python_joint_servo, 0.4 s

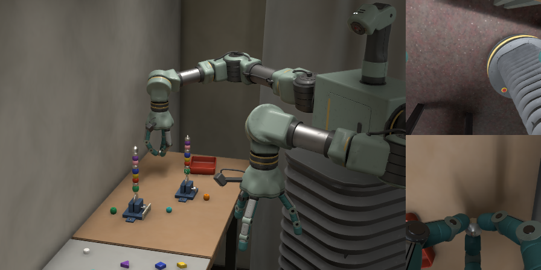R joints 78 92 -86 89 -120 99 -136, 333 -629 77, -1 0 -100, 21 -98 0, 12, tips 0 -13 146, 12 7 145, -12 6 146. L joints 102 36 -92 101 -117 114 -63, 495 170 202, 0 0 -100, 0 -100 0, 142, tips 0 82 147, 71 -41 147, -71 -41 147. Torso joints 331. Base. Camera 1225 1135 844, -49 -81 -34, -86 51 2
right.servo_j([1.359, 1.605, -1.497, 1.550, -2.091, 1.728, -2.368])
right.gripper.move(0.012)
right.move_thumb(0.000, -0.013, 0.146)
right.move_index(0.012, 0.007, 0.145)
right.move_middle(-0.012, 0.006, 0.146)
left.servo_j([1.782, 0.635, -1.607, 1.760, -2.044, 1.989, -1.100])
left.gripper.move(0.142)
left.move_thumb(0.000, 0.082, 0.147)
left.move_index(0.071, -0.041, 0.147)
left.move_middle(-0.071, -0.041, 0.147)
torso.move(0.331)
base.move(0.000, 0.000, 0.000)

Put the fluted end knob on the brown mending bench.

right.servo_j([1.248, 1.570, -1.591, 1.507, -1.967, 1.448, -2.181])
right.gripper.move(0.001)
right.move_thumb(0.000, 0.000, 0.139)
right.move_index(-0.002, -0.002, 0.136)
right.move_middle(0.003, -0.004, 0.136)
left.servo_j([1.782, 0.636, -1.607, 1.761, -2.044, 1.989, -1.099])
